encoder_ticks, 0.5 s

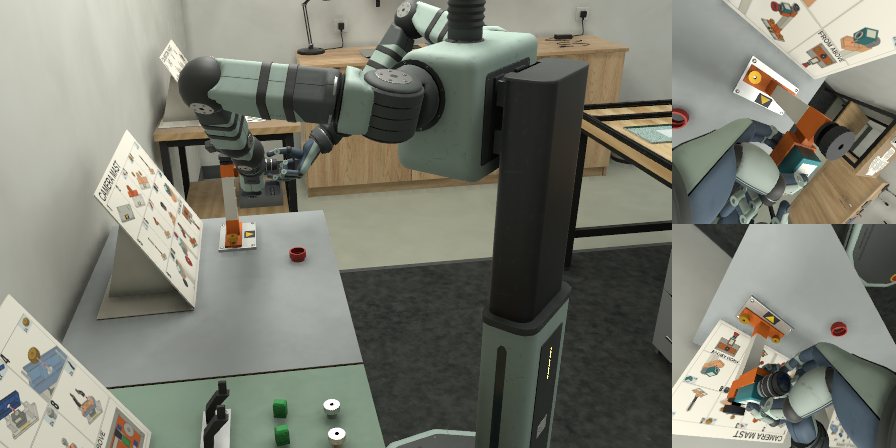R joints 106 21 31 107 -22 14 129, 533 22 184, 71 70 5, -26 32 -91, 24, tips 12 14 104, 12 64 106, 6 37 61, -8 34 54. L joints 103 36 41 106 -4 13 98, 567 58 181, 65 -76 0, -3 -2 100, 33, tips 13 -14 104, 20 -59 106, 5 -59 105, -8 -37 47. Torso joints 821. Base. Camera -513 1085 710, 57 -71 -42, -79 -62 -3
3257,2287,2405,3260,1797,2203,3512,24,12,14,104,12,64,106,6,37,61,-8,34,54,3225,2461,2520,3256,2005,2201,3161,33,13,-14,104,20,-59,106,5,-59,105,-8,-37,47,821,0,0,2048

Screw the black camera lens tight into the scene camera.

3263,2290,2394,3282,1794,2231,3478,23,12,14,104,12,65,106,6,37,62,-8,34,55,3226,2461,2520,3256,2004,2201,3160,18,16,-49,92,18,-40,99,4,-42,98,-8,-37,47,821,0,0,2048
